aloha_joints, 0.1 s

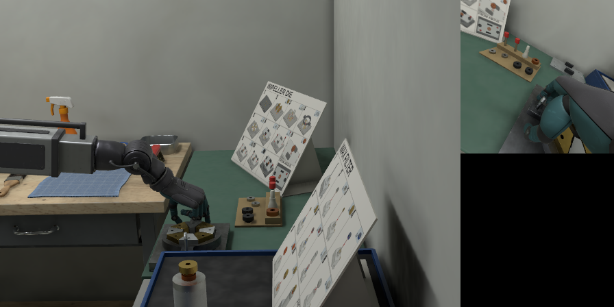R joints 29 83 58 10 -44 6, 643 -276 942, 15 19 -97, 81 -58 1, 32, tips 15 14 122, 15 86 122, 6 36 86, -8 31 75, -18 31 66. Torso joints 700. Base. Camera -108 -1662 1573, 51 81 -28, 84 -54 -4
[0.512, 1.443, 0.058, 0.182, -0.766, 0.101, 0.35, 0.015, 0.014, 0.122, 0.015, 0.086, 0.122, 0.006, 0.036, 0.086, -0.008, 0.031, 0.075, -0.018, 0.031, 0.066, 0.700, 0.000, 0.000, 0.000]

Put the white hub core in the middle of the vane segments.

[0.513, 1.461, 0.057, 0.179, -0.784, 0.105, 0.34, 0.015, 0.014, 0.122, 0.015, 0.084, 0.122, 0.006, 0.036, 0.086, -0.009, 0.031, 0.077, -0.018, 0.032, 0.067, 0.700, 0.000, 0.000, 0.000]
